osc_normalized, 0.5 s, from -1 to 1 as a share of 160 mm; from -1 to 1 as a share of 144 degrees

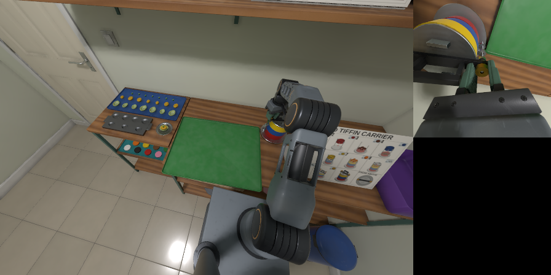R 635 -39 162, 0 0 -100, -49 87 0, 25. Base. Head 14 55. Camera 9 184 744, 55 14 -82, 25 -97 0

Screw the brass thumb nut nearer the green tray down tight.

[0.000, -0.005, 0.246, 0.000, 0.000, 0.004, 0.15, 0.000, 0.000, 0.000, 0.000, 0.000]
